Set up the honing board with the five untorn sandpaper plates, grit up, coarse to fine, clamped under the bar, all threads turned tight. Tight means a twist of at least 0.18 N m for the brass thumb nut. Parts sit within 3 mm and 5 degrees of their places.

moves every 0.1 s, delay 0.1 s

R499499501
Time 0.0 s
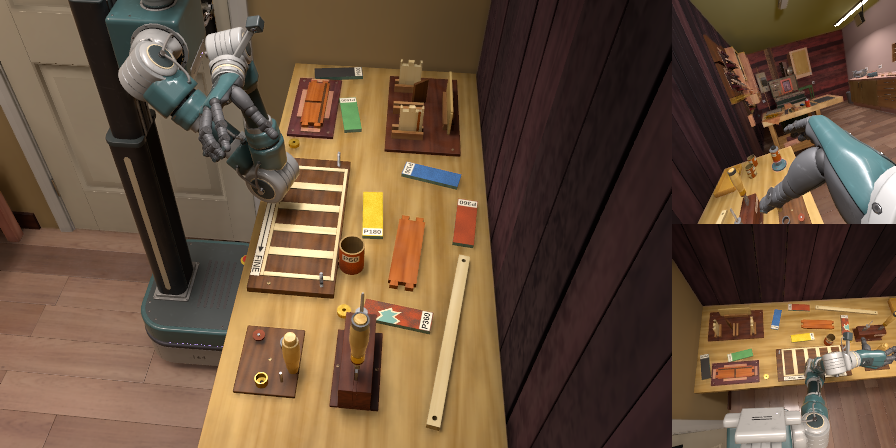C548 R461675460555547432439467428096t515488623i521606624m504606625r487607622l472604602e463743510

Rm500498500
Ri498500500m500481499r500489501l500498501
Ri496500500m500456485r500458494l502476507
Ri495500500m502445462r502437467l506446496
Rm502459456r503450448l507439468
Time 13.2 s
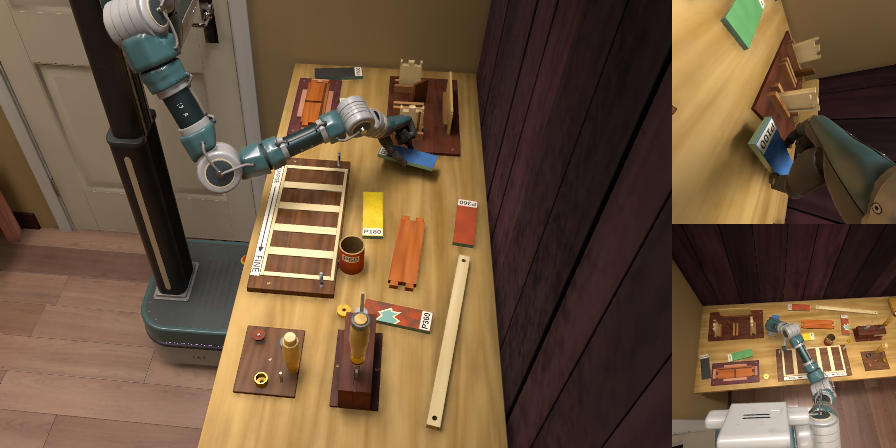C548 R543759549557580482533498594026t515519624i514576625m506545563r490542557l479540552e434735508

R495497500
R489494498499499500500
R479489495499498500500t499521496i503479496
R470485493499497500500e481501485
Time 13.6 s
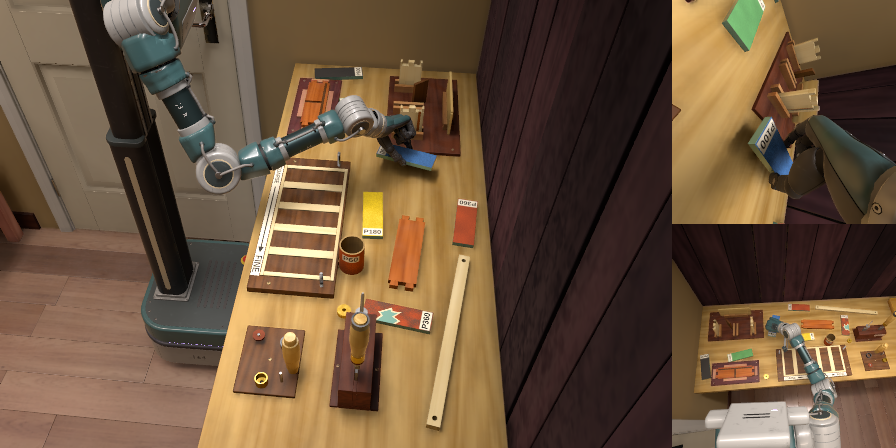C548 R542758549557580482532498595026t515519624i514576625m506545563r490543556l478541551e433735507

R461481490499495500500e475500479
R455479489499494501500e471498474
R450481488499493501500e468495470
R448487489498492501500e463492469
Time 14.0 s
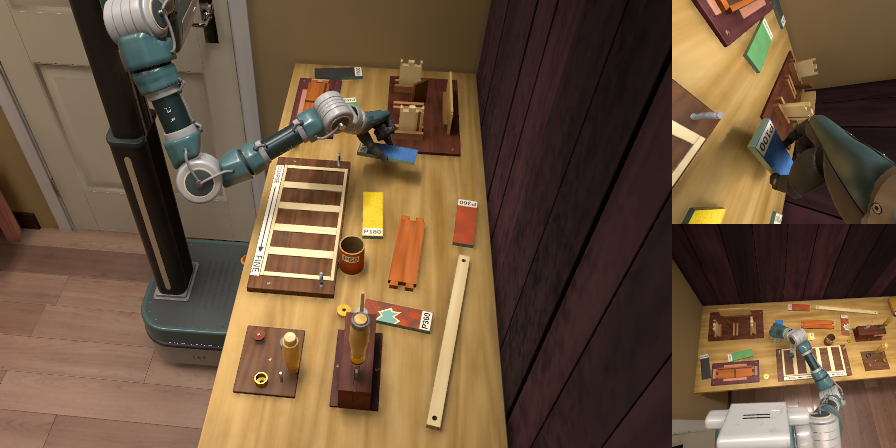C548 R525750544558580485526500597026t513519624i515575626m506545563r490543556l478541551e420735496

R447495489498491500500e459490470
R447501489498491500500e455488472
R449509490499492501500
R452514492499494501500
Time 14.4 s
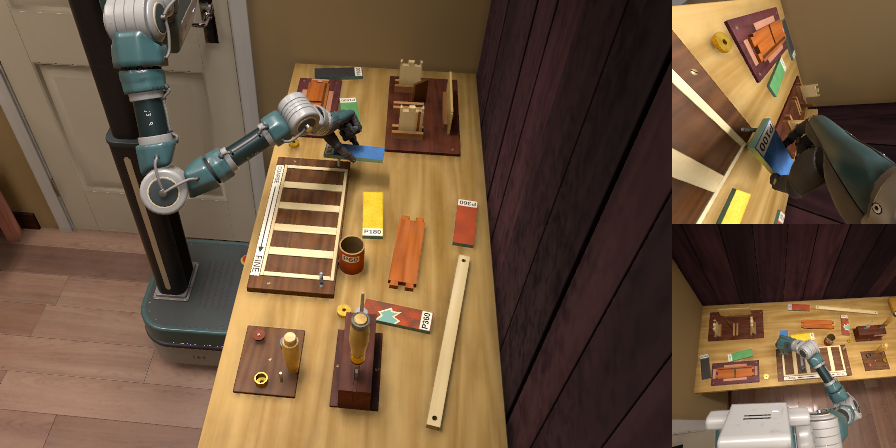C548 R507749540560580489515502599026t513519624i515575626m506545563r490543556l478541551e407732488

R459517495499495501500
R467518498499496500500
R477518499499497500500t502521495
R483517500
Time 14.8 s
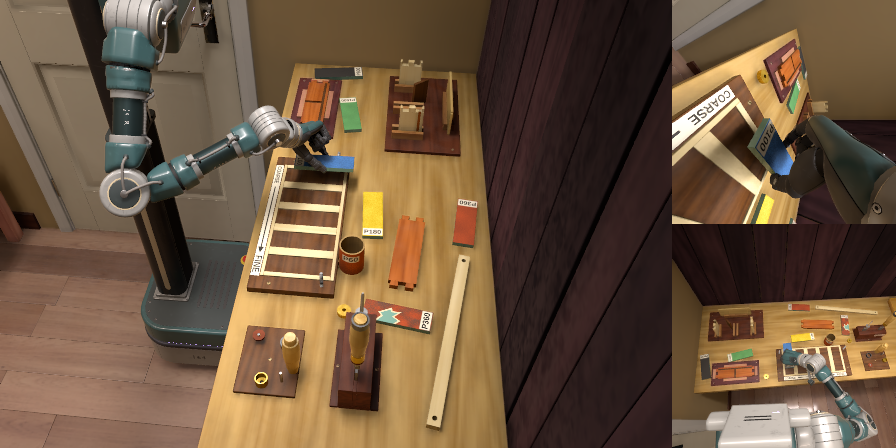C548 R489756537560580493508504600026t513519624i515575626m506545563r490543556l478541551e388726480

R490512501
R495508501
hold
R499501501
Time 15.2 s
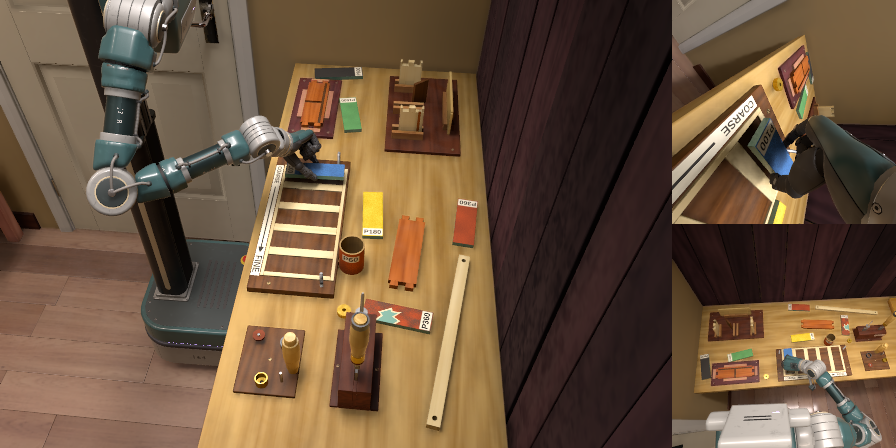C548 R486761537560580493507504600026t514519624i515576626m506545563r490543556l478541551e385725480

hold
hold
hold
R499500502501501500500e496502503
R498501502502502500500
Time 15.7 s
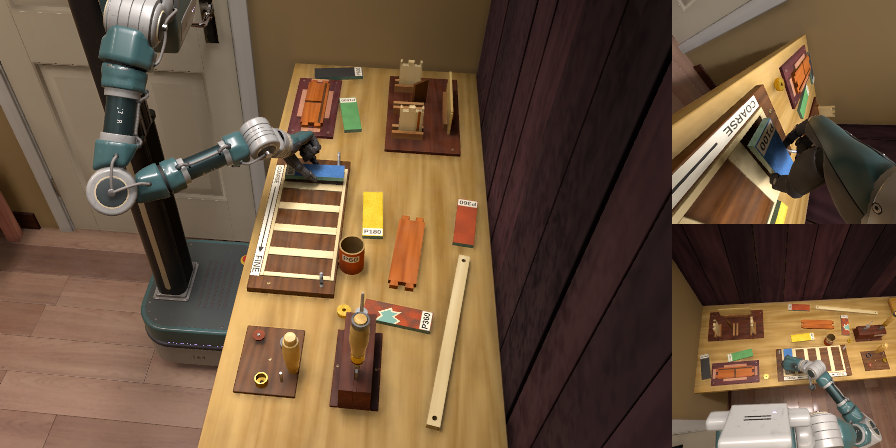C548 R486762537560580493507504600026t514519624i515576626m506545563r490543556l478541551e385726481

R498502502502503500500
R499501501501502499500
R499501501
R499501501
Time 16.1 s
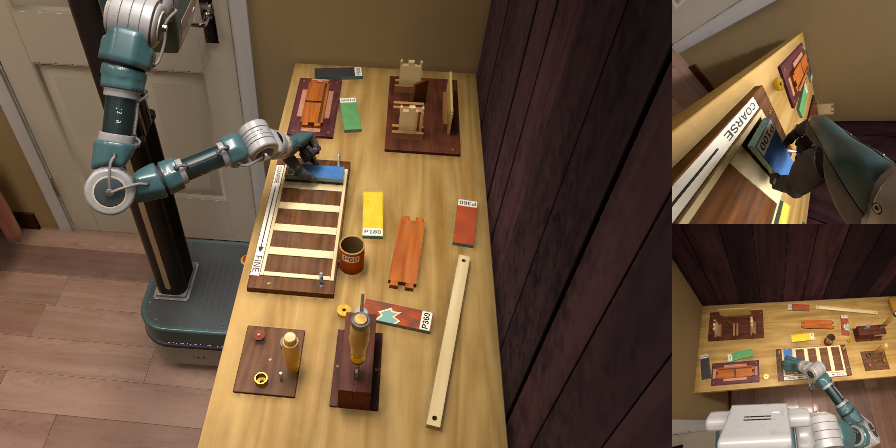C548 R486762537560580493510501600026t514519624i515576626m506545563r490543556l478541551e383726482

R499502501
R499503501
R499502501
R499502501
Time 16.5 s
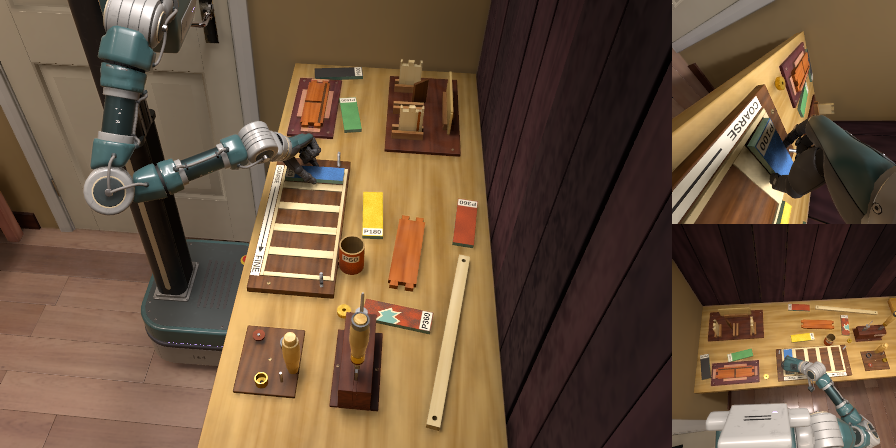C548 R486764537560580493510501600026t514519624i515576626m506545563r490543556l478541551e383727483

R499501501500500500500
hold
hold
R499501501t502516497i502484497
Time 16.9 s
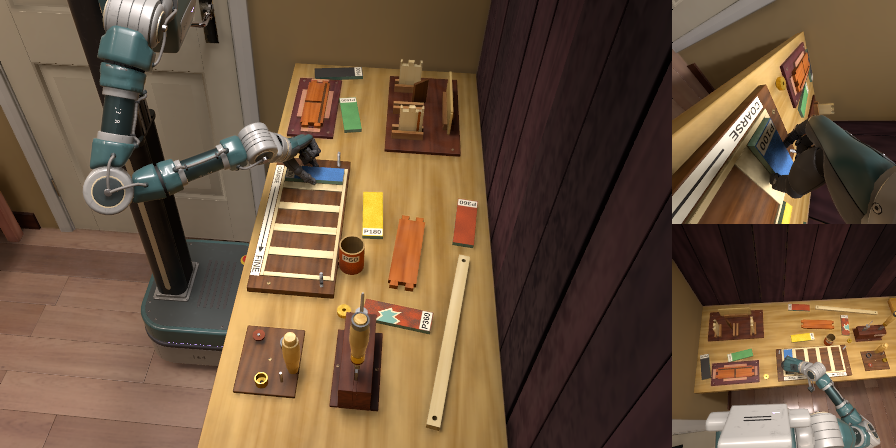C548 R486764537560580494510501600026t514519624i515575626m506545563r490543556l478541551e383726483

Rt501505499i501495499
Rt500499500i500501500
Rt499499500i500501500
Rt499499500i500502500
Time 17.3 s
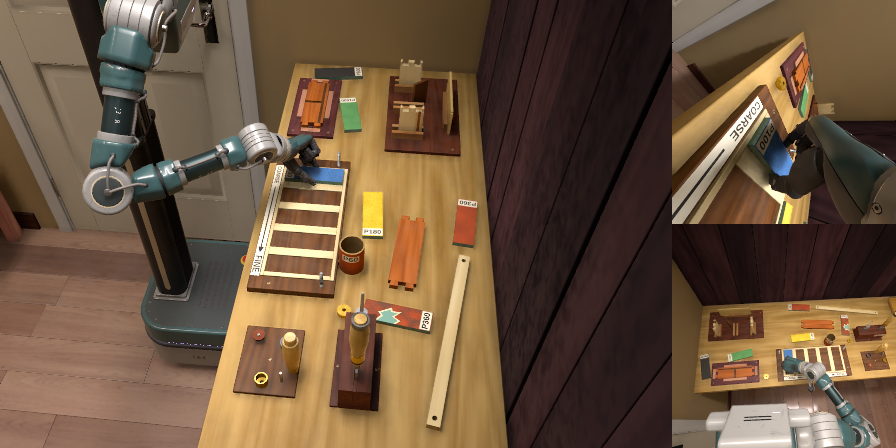C548 R486764537560580494510501600029t514517624i514576625m506545563r490543556l478541551e383726483

Rt500498500i501503500
Rt500495500i501505500m500500502r500499501l500499501
Rt501496500i501505500m500499505r500497503l501498503
Rt501498500i501505500m500500506r500498506l501499505
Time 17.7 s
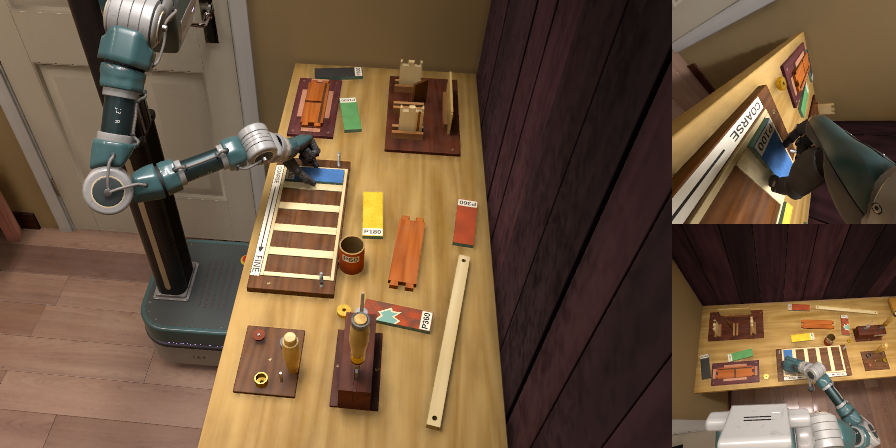C548 R485764537560580493510501600032t514514625i514578625m506545563r490542556l478541551e383726483

Rm500500506l500499503
Ri500500501m500500505r500500503l500500502
Ri500498500m500499505r500500502l500500502
Rt502502500i500498500r500500504l501500504
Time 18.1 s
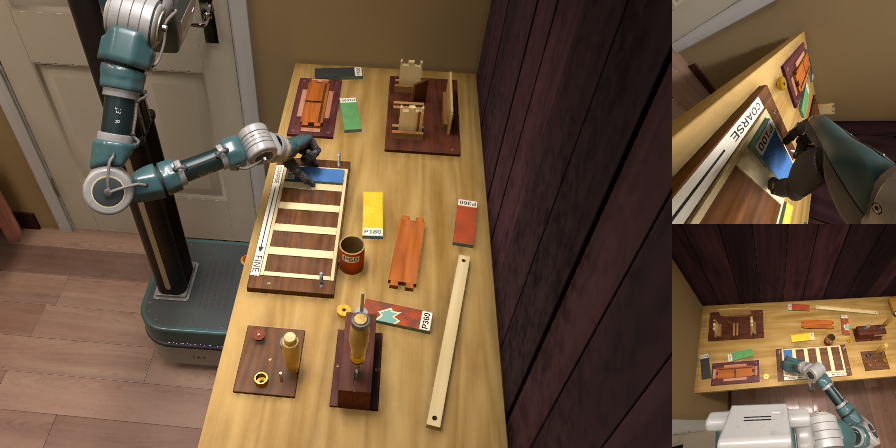C548 R485764537560580493510501600036t514512624i515583625m506544571r490540562l478539555e383726483

Rt501507499i500494499m500500501r500500503
Rt502512499i501490499m500500497r500501499l501500499
R500499501r500500497
R500498501t501504500i501495500m500500497r500500497
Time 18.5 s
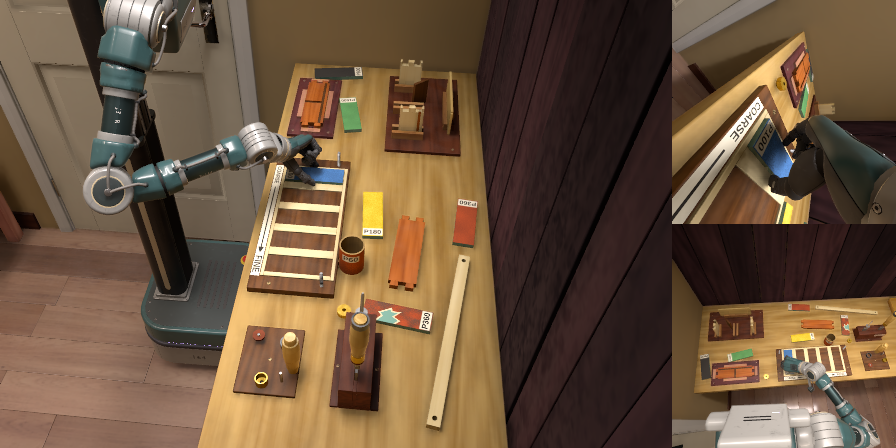C548 R485764537560580493510501600028t515518624i515579625m506544572r490540564l479539558e383726483

R500497501t500501500i500496500m500500497r500500497l500500498
R500494501t500498500i500501500m500500497
R500489501t500499500m500500499r500501500l500501500
R499486501t500496500i500502500m500500502r500500502l500500502
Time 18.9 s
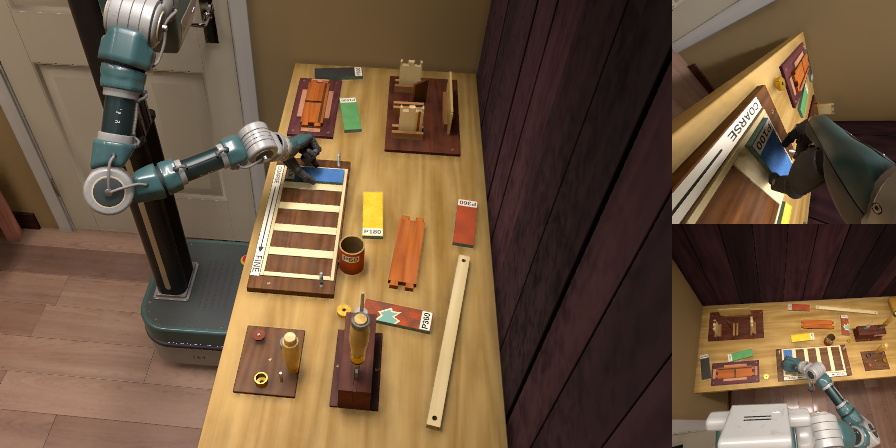C548 R486763537560580493510501600027t515518624i515577625m506544569r490540561l479539555e383726482

R499488501t500496500i500503500m500500506r500500505l500499504
R499491502t500496500
Rl500500502
hold
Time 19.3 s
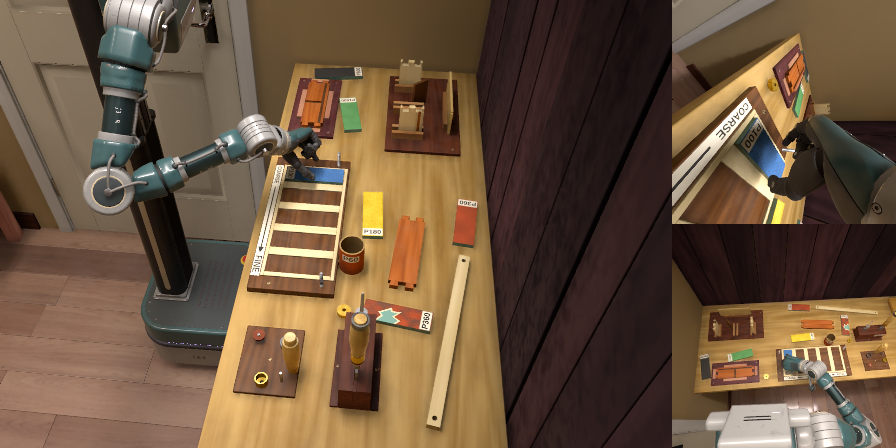C548 R486758537560580493510501600033t515514624i515580625m506544573r490540565l479539559e384725481

hold
hold
hold
R500500501
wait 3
R500500507t500506500i500494500
R500499514t500512500i500489500
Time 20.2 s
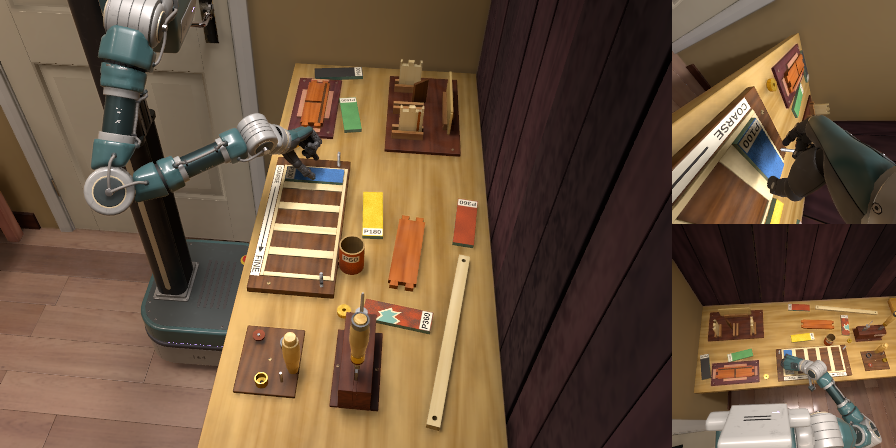C548 R486758537560580493510501600034t515513624i515581625m506544574r490540566l478539559e384725481

R501499526500499500500t500512500i500488500e507515516
R502498537t500510500i500489500e511521523
R501499549501498500500t500509500i500490500e514525531
R499499555501498500500t500501500i500497500e515525536
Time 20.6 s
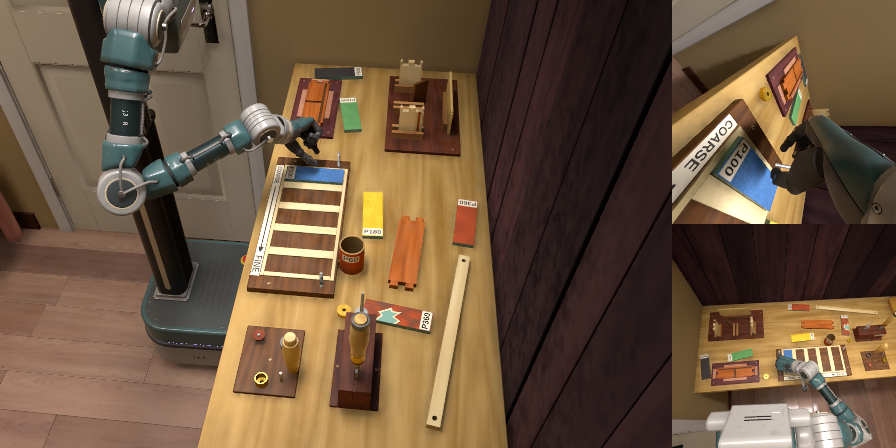C548 R487758549560580494509501600014t515526624i515567625m506544574r490540566l478539559e387731487

R498499558500497500500t501508498i501491498m500500498r500500498l501500499e515524540
R497499559500497500500t500502500i500498500m500499500r500500501l501500500e514522542
R497500558t500503499i500497499m500499500r499500500e513519543
R496500558501498500500t500508498i501492498m500500498r500500498l500500499e511516544
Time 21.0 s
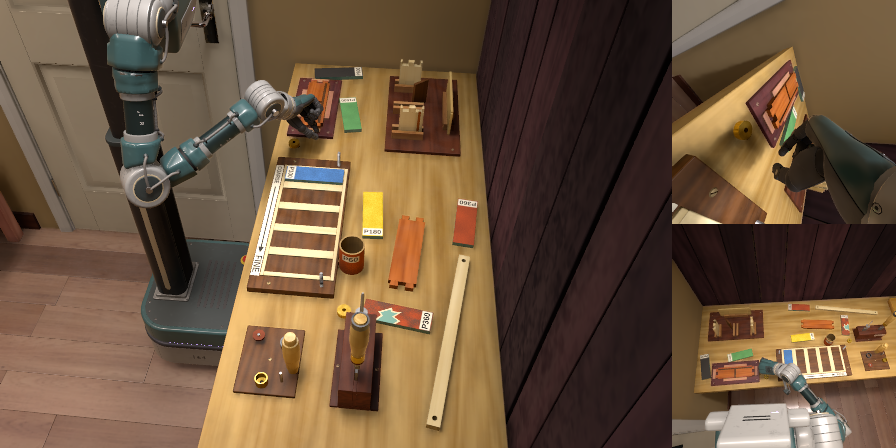C548 R486758574560580497505500600004t515532624i516560625m506543574r490540566l479539559e395743508

R495499558501497500500t500498501i500502501m500501500r500500501l500500501e510513544
R495500558501497500500t500504499i500497499m500501500r500500499l500500499e515509536
R495500558500497499500t500496502i499505502m500500502r500500502l500500501e525505522
R496500557500498499500r500500501e535501513
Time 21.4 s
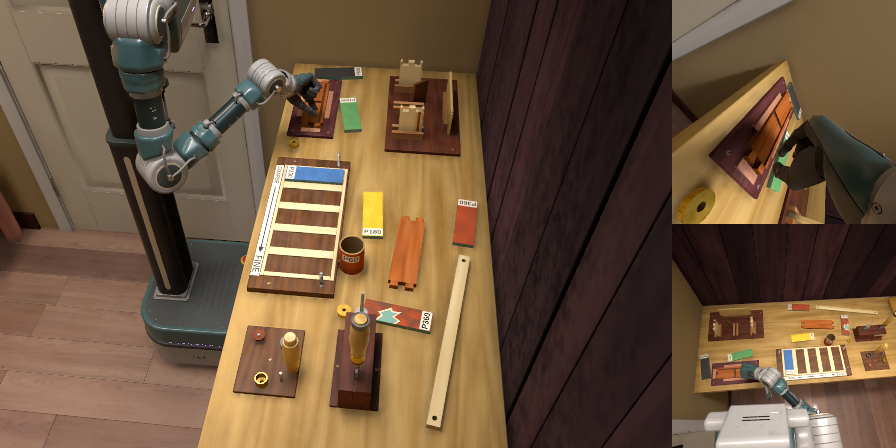C548 R485757595560580499502499600001t515535623i516557624m506544573r490540565l479539559e399747521

R495500557501498499500e539498512
R495501557501497499500e534498520
R494502558501497499500e521500533
R493503558501497499500
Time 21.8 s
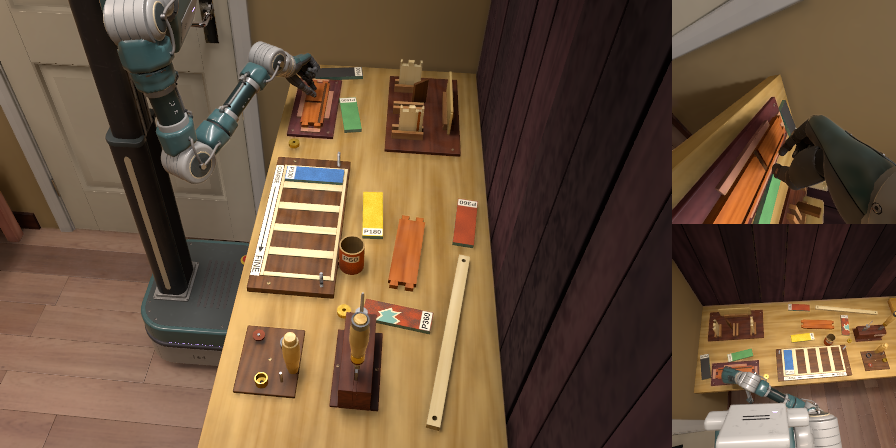C548 R484758617561579501499499600005t515532625i516561626m506543574r490540566l479539560e413747527

R493504557
R494505554501498499500e518495534
R495506548501498499500e528492523
R496508540e532490515
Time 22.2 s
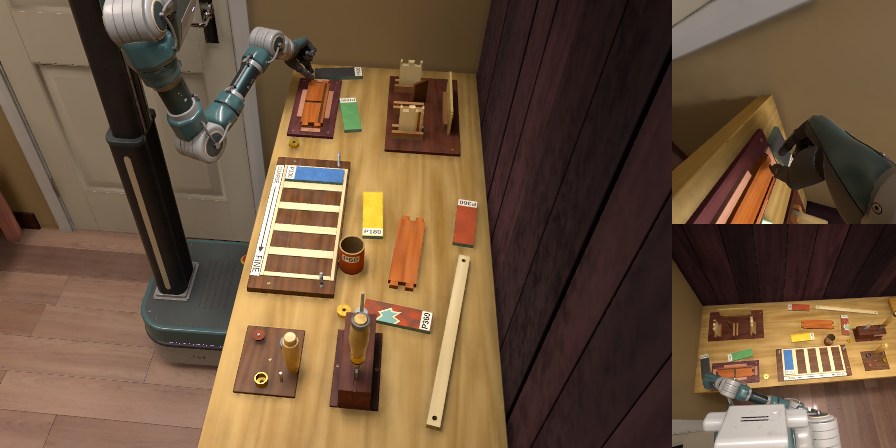C548 R481759642562578504496498600005t515532625i516561626m506543574r490540566l479539560e421745545

R496510531e526490511
R497511522501499500500e520492507
R497510513e514495502
R498509506500499500500e510497499
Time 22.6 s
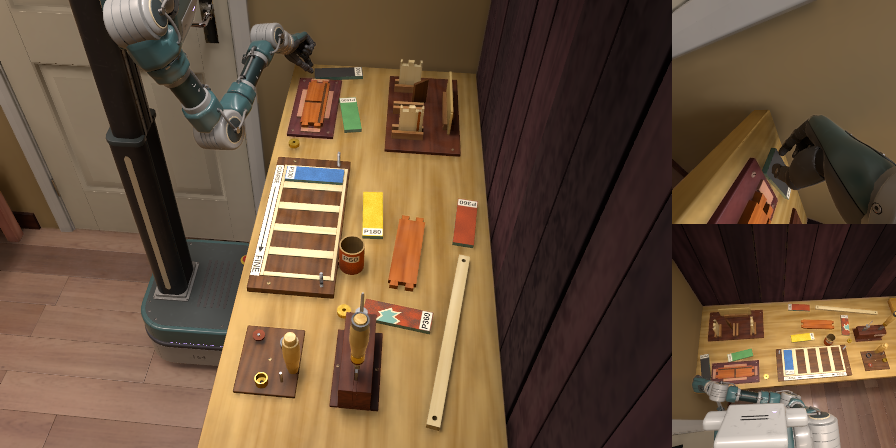C548 R480763652563578505495498600005t515532625i516561626m506543574r490540566l479539560e428742549

Re506498498
hold
hold
hold
hold
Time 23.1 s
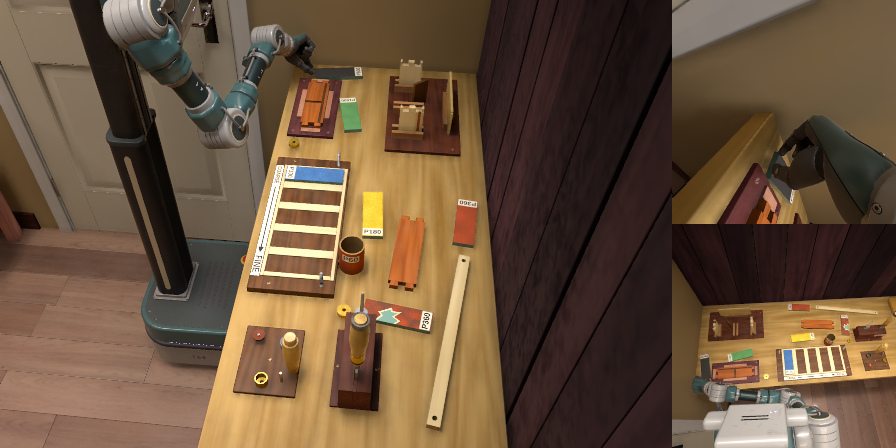C548 R480765653562578505494498600005t515532625i516561626m506543574r490540566l479539560e431741549

hold
R499500499
hold
R499500499
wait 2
R499500502500500499500e503498499
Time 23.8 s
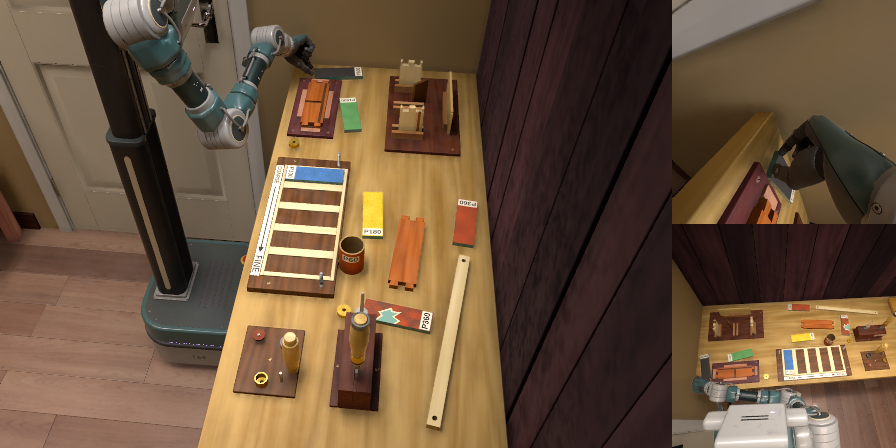C548 R480765653562578505494498600005t515532625i516561626m506543574r490540566l479539560e431741548

R498502503e507497499
R499505502e508497497
R499507500e508497496
R499507500e508497496
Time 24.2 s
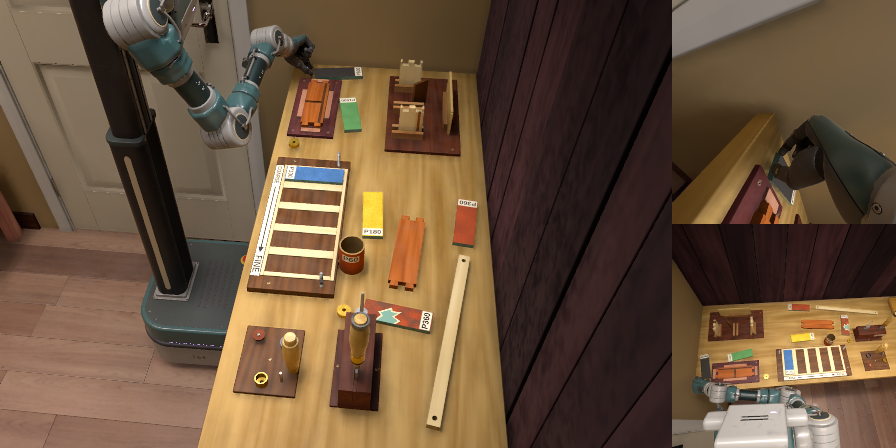C548 R480767653563578505494498600005t515532625i516561626m506543574r490540566l479539560e434740547

R499506501e508497496
Re508497497
R500502500
R501501499t500501500e510495496
